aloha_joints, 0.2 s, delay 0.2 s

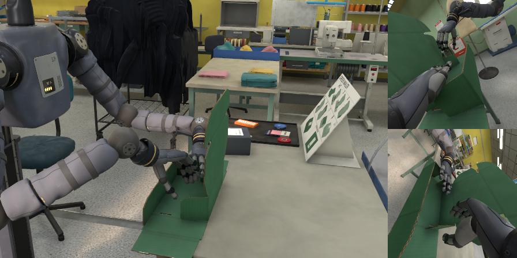R joints 22 36 -27 114 52 -58 -37, 537 -134 105, 46 3 -89, 35 91 22, 52, tips 15 13 125, 21 80 126, 4 80 125, -13 81 121, -27 83 110. L joints 27 20 -22 74 89 -72 -69, 538 84 10, -1 -47 -88, -24 86 -46, 27, tips 54 -104 74, 26 -141 101, 4 -153 102, -18 -145 98, -40 -122 85. Torso joints 701. Base. Camera 712 -1015 591, -15 93 -34, 99 17 2
[0.469, 0.354, -0.376, 1.283, 1.550, -1.250, -1.207, 0.29, 0.054, -0.104, 0.074, 0.026, -0.141, 0.101, 0.004, -0.153, 0.102, -0.018, -0.145, 0.098, -0.040, -0.122, 0.085, 0.386, 0.630, -0.473, 1.986, 0.901, -1.016, -0.640, 0.54, 0.015, 0.013, 0.125, 0.021, 0.080, 0.126, 0.004, 0.080, 0.125, -0.013, 0.081, 0.121, -0.027, 0.083, 0.110, 0.701, 0.000, 0.000, 0.000]

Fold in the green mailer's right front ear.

[0.461, 0.334, -0.369, 1.219, 1.574, -1.255, -1.269, 0.29, 0.054, -0.104, 0.075, 0.026, -0.143, 0.097, 0.004, -0.153, 0.102, -0.018, -0.145, 0.098, -0.040, -0.124, 0.084, 0.275, 0.674, -0.339, 2.013, 1.062, -0.996, -0.491, 0.54, 0.015, 0.014, 0.124, 0.021, 0.080, 0.125, 0.004, 0.080, 0.125, -0.013, 0.081, 0.121, -0.027, 0.083, 0.110, 0.700, 0.000, 0.000, 0.000]
